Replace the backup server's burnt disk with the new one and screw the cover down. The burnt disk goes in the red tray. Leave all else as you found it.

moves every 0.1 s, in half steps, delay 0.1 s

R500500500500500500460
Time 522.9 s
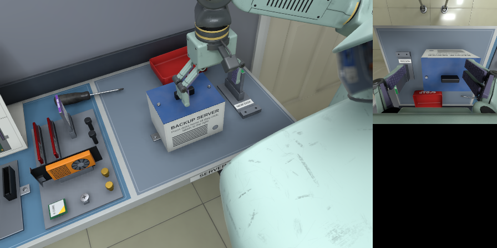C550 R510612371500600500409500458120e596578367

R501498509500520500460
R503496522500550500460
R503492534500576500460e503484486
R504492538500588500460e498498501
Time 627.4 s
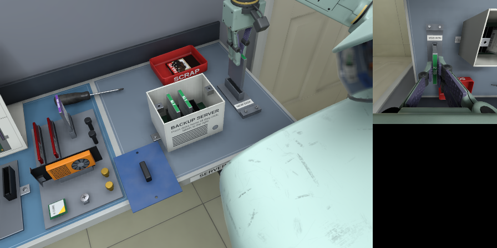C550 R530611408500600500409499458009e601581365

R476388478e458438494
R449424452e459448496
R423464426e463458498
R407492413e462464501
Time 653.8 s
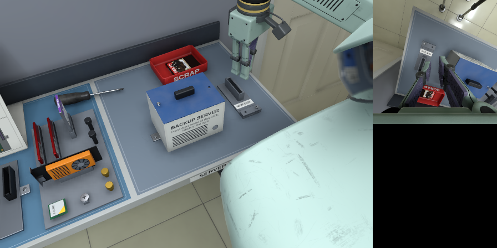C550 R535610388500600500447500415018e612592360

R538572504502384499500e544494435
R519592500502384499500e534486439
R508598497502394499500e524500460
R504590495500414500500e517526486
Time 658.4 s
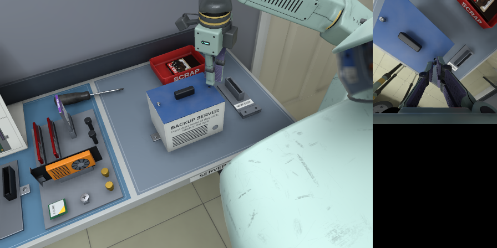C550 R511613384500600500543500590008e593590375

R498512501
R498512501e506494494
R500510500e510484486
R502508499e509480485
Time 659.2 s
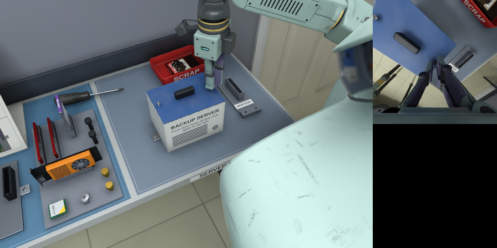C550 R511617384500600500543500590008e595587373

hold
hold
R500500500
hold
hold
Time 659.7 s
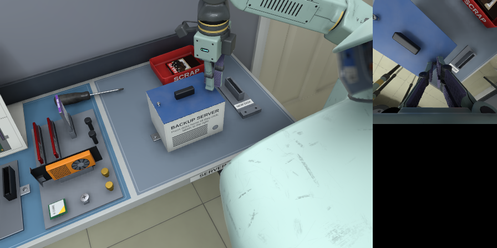C550 R511618384500600500543500590008e595587373

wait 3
R499500498500542500500
R499500496500584500500e511454466
R497500495500610500500e511432452
R495500496500616500500e504444462
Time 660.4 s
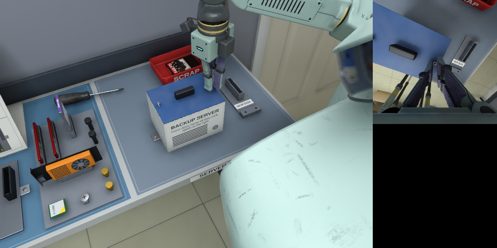C550 R511618384500600500580500560008e597580368

R495500496500622500500e500480488
R493500497500624500500e496502505
R493500500500628500500e494502506
R494502502500628500500e495498503
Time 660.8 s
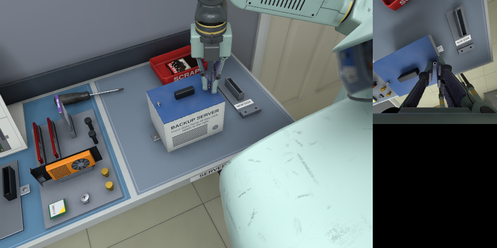C550 R509618383500600500594500466008e596577366

R494502502500626500500e495498503
R495502503500626500500e494506509
R496502505500628500500e496508508
R497502507500626500500e497506507
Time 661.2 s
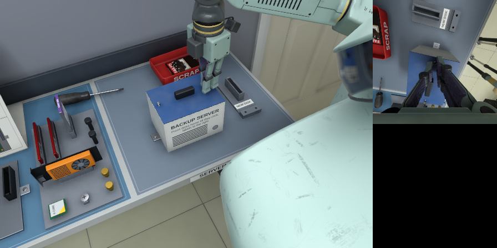C550 R509618384500600500533500405008e595577367

R497502507500628500500e498502504
R500502507501628502500e499504503
R502502506501628502500e501506502
R503502508500628500500e499504503
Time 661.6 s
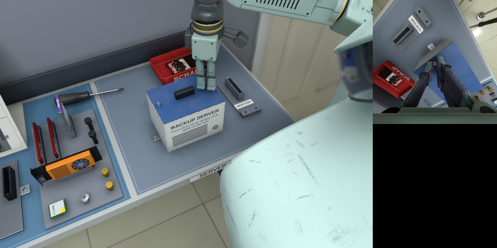C550 R509618386500600500447500415008e595578368

R504502507500628500500e503502501
R506502506500628500500e505500497
R507502503501628502500e508506497
R507502503500630500500e507498493
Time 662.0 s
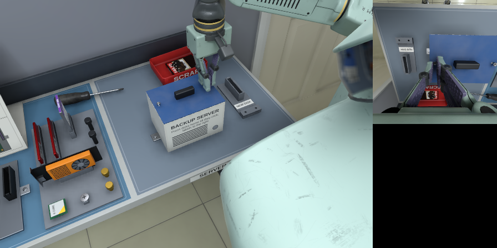C550 R510618386500600500402500478008e595578368

R507502500500628500500e505492489
R507502500502628499500e506494491
R506502498502628499500e505500497
R507502496500628500500e505486485
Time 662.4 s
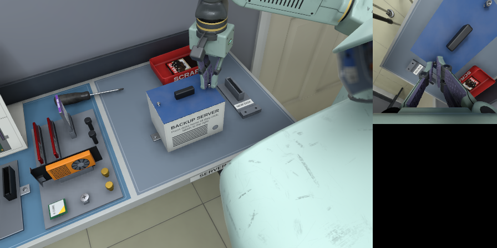C550 R511618386500600500430500571008e597577366

R504502495500626500500e506480480
R504502495500622500500e505482482
R502502496499582498500e503494493
R502502499499538498500
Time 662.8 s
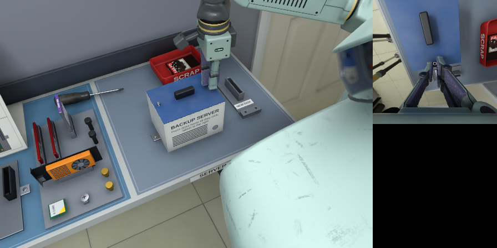C550 R511618385500600500490500599008e597574363

hold
hold
R501502502500480500510
R501502502500456500500
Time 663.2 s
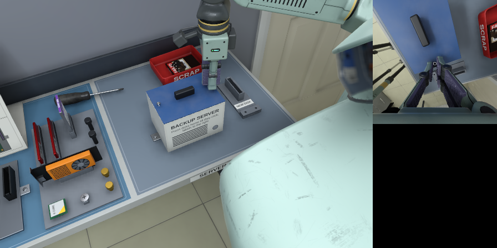C550 R511618385500600500485500599010e597575364

R501502504500428500500
R499500506500406500500
R496500505500388500500e485558546
R493500504500380500500e485532529
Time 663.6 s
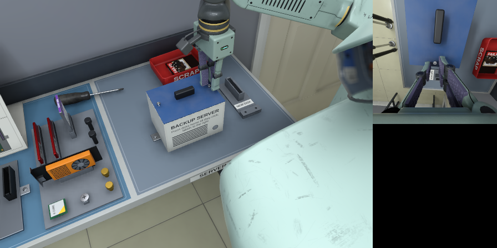C550 R511618386500600500426500567018e596585371

R493500504502374499500e490506511
R494500502502372499500e492500505
R493500500500374500500e493500504
R493502500500374500500e495500503
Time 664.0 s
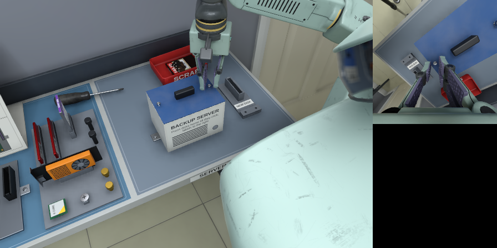C550 R510618386500600500400500496018e594586373

R494500499500374500500e496496501
R495500496500372500500e494504506
R495500496500374500500e496504505
R496500493500372500500e497500502
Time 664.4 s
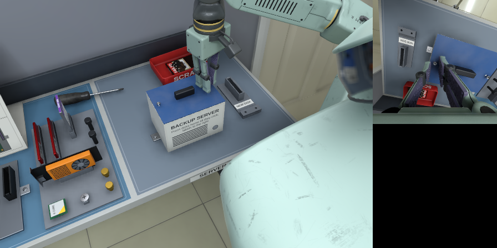C550 R509618386500600500441500419018e593587374

R497500492500372500500e499496498
R498500494500370500500e502496496
R501500494500374500500e501504502
R503500493500376500500e501506502
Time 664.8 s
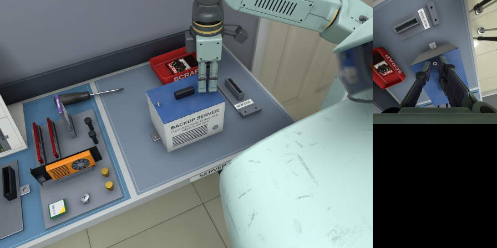C550 R508618385500600500527500404018e593587374

R503500493500374500500e508502497
R504500495500370500500e505500497
R505500497500372500500e505500497
R506500498500374500500e504510502
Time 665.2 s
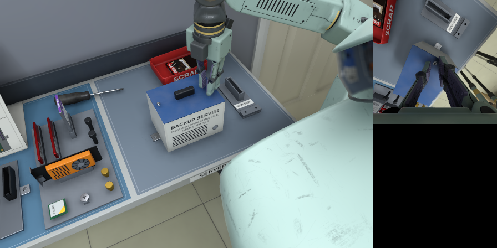C550 R509618383500600500596500471018e594587374

R508500497500372500500e506510501
R507500500500372500500e507502496
R507500503500372500500e507496493
R508500504500370500500e501512504
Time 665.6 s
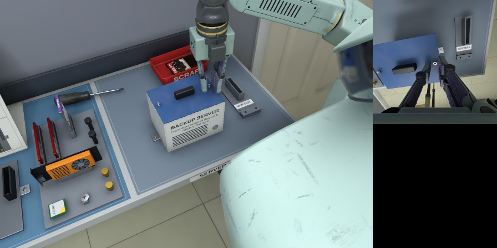C550 R511618384500600500582500557018e595588373

R505500504500374500500e498516508
R503502505500382500500e493524514
R502500503500424500500
R501500502500468500500
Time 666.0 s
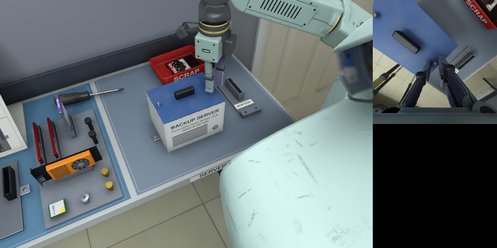C550 R512618384500600500530500595018e594592376

hold
hold
R499500498500520500482
R499500498500542500500e506472484
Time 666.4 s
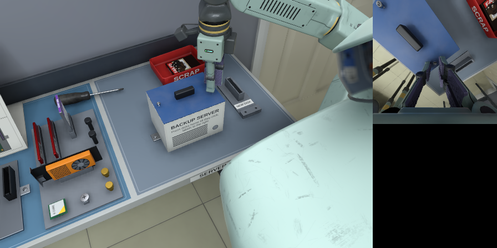C550 R511618384500600500532500595018e594592376

R498498497502566499500
R498498497502586499500e510446467
R495500496500606500500e511438459
R495500496498620501500e507430452
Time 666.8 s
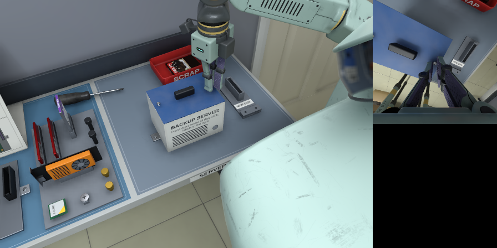C550 R511618383500600500585500553008e596582370

R493500497500628500500e501454468
R493500497500626500500e496486493
R493500500500628500500e494506509
R494500502500628500500e493508512
